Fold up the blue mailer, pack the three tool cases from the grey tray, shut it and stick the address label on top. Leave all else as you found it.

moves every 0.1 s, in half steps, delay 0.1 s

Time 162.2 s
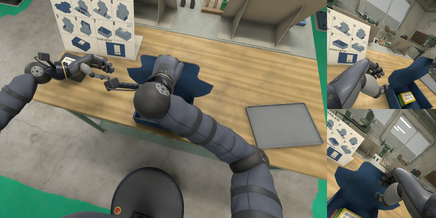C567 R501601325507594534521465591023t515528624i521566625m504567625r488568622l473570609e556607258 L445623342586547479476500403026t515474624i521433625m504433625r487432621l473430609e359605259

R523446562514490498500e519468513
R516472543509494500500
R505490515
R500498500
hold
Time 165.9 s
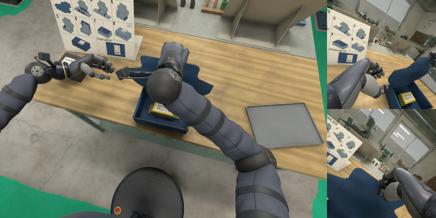C567 R504602334507591540516459590000t516540624i523553625m504552625r487552622l473556609e560605257 L445623342586547479476500403026t515474624i521433625m504433625r487432621l473430609e359605259

R495506476531502496500e518522472
R494510478531502494500e516520473
R495514480531502494500e514522469
R495518480529500495500r501494497l501498499
R496522482529500495500
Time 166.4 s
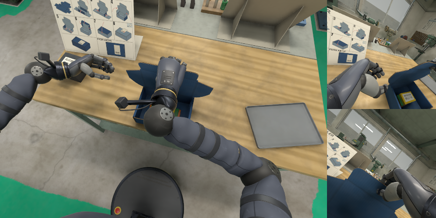C567 R503602329512575565513434574000t516540624i523553625m504552625r487552622l473556609e564611249 L445623342586547479476500403026t515474624i521433625m504433625r487432621l473430609e359605259

R495526485530502497500
R497530488530502497500
R498534490529500495500t503528487i496485493m501490495l500498499
R497538493529500495500e504518476
R498540496527502496500
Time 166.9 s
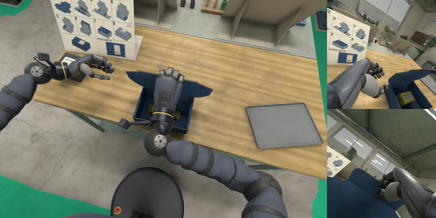C567 R502605324514553584509415552000t515541624i523554625m503553625r487553622l473557609e567618240 L445623342586547479476501403026t515474624i521433625m504433625r487432621l473430609e359605259

R502540499525502497500t504526488m502488494l500499500
R502540499523502498500
R502540499523500498500i501486494l500501501
R501536502525500497500
R502536504521500497500t503521491i500490496m500491496r501495498
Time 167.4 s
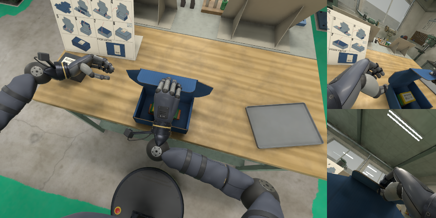C567 R501612322517525595504403525000t515540624i520553624m504553625r487552621l473556609e566622235 L445623342586547479476500403026t515474624i521433625m504433625r487432621l473430609e359605259

R500530504498500501500t500508498i499497499m500497499r500499499l500499500
R500524504474502506500t499500500i498501500m500501500r500501500l500500499e501500497
R502524504461502507500t500499500i499502500m501501500r500502500l500502499
R502522504460500508500t500501499i499497499m501496499r500498499l500501500
R502518504460500508500t500501499i500497499m500495498r500498499l500502500
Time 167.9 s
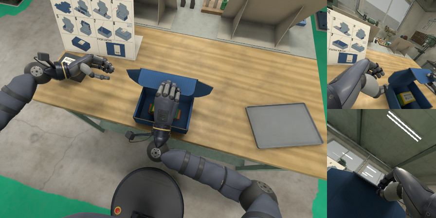C567 R501616321517533593506405532007t514537625i519558626m504560627r487557623l473557608e566622235 L445623342586547479476501403026t515474624i521433625m504433625r487432621l473430609e359605259

R502518504460500508500t500501498i500499498m500496497r500500499l500504500
R502518504461500507500t501496498i500510499m500503496r501506499l500508500
R502516504461500507500t501502498i501504499m500495496r501504498l499504501e500492513
R503514505461500507500t501496498i502510499m501499496r501507498l499508501
R503512505461500507500t501496499i502504500m501495496r500507499
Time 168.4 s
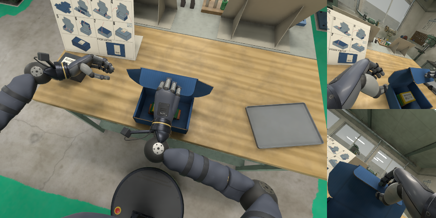C567 R501619321513564576512423563023t515529624i520565625m504571627r487563621l473564609e565621237 L445623342586547479476500403026t515474624i521433625m504433625r487432621l473430609e359605259

R503510505461500507500i501502501r500505501
R502506508461500507500t500498501m500497499
R502502508461500507500m499500501
R502502508465500506500i500497500m499501502r500499500e490482531
R501504506477500502500i500497500
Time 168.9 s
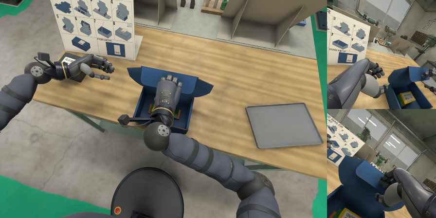C567 R501621321508587549516450585027t515526624i521568626m504566624r488568622l472569609e562618244 L445623342586547479476500403026t515474624i521433625m504433625r487432621l473430609e359605259

hold
Ri500499500
hold
hold
R501490479495500503500i500501500 L501502506
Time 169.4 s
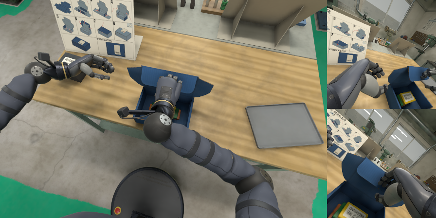C567 R501621321508590543516456588026t515526624i521566625m504567625r487568622l472569609e562617245 L445623342586547479476500403026t515474624i521433625m504433625r487432621l473430609e359605259

R504478458487500506500i500502500 L501502511
R516472450487500510500
R529470449491502513500 L501500502
R540470448492502515500
R544472453494502516500e541496470
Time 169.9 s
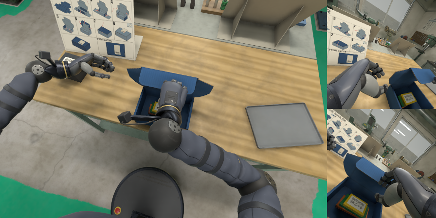C567 R504615310501593536519464591027t515526624i521567625m504567625r487568622l472569609e565618242 L445623343586547479476500403026t515474624i521433625m504433625r487432621l473430609e360606260

R528482471496502511500
R509494491
R498498501500500500500
hold
R500500500
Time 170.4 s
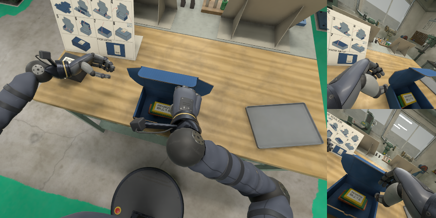C567 R510611304494594533523469592027t515526624i521567625m504567625r487568622l472569609e570617238 L445623343586547479476500403026t515474624i521433625m504433625r487432621l473430609e360606260

R503504501498498501500
R505512502494496501500
R510524506487494502500
R511536510482492504500e507508481
R516544510478488506500e509510476
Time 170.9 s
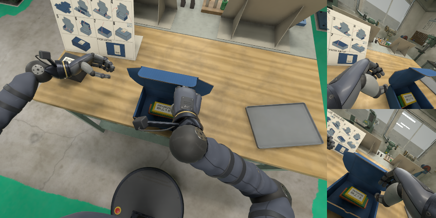C567 R511614304492596528520474594027t515526624i521567625m504567625r487568622l472569609e571617237 L445623343586547479476500403026t515474624i521433625m504433625r487432621l473430609e360606260

R522552509477486511500e515508471
R528554509473486517500e519506466
R532552507474484524500e520506462
R537546507477486531500e521506459
R543538506480490536500e521504457
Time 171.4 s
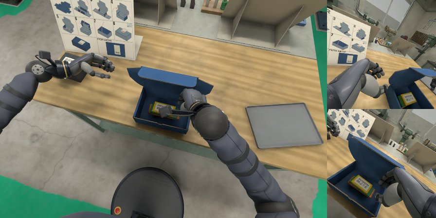C567 R516628306477597503509499600027t515526624i521567625m504567625r487568622l472569609e575619228 L445623343586547479476500403026t515474624i521433625m504433625r487432621l473430609e360606260

R548526508487494542500
R556514511493498545500
R567502515500504547500
R575490518504510545500
R582482519507516543500e521494459
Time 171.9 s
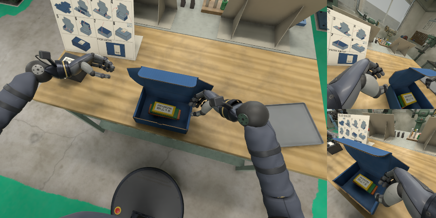C567 R532633309437577493502511599027t515526624i521567625m504567625r487568622l472569609e582620214 L445623343586547479476500403026t515474624i521433625m504433625r487432621l473430609e360606260

R585476520512520539500e521492461
R586474517514520533500e515494466
R581476512513520527500e510494471
R570478509512518521500e509494476
R554484506510516515500e507496481
